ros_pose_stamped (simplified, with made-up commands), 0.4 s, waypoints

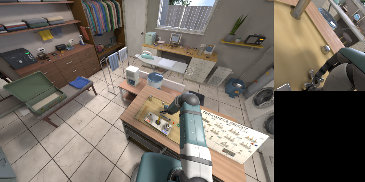R 652 76 22, 0 -3 -100, 99 15 0, 12, tips 15 28 124, 16 66 124, 6 44 68. Base. Camera 17 199 941, 66 22 -71, 32 -95 0
pose: {position: {x: 0.6518, y: 0.0760, z: 0.0224}, orientation: {x: 0.653, y: 0.757, z: -0.011, w: 0.012}}
gripper: {position: 0.0116}
thumb: {thumb_x: 0.0152, thumb_y: 0.0281, thumb_z: 0.1236}
index: {index_x: 0.0159, index_y: 0.0660, index_z: 0.1242}
middle: {middle_x: 0.0064, middle_y: 0.0436, middle_z: 0.0685}
base: {forward: 0.0000, left: 0.0000, turn_left: 0.000}

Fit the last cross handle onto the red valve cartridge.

pose: {position: {x: 0.6520, y: 0.0765, z: 0.0225}, orientation: {x: 0.630, y: 0.776, z: -0.022, w: 0.027}}
gripper: {position: 0.0148}
thumb: {thumb_x: 0.0153, thumb_y: 0.0257, thumb_z: 0.1246}
index: {index_x: 0.0149, index_y: 0.0674, index_z: 0.1252}
middle: {middle_x: 0.0064, middle_y: 0.0434, middle_z: 0.0708}
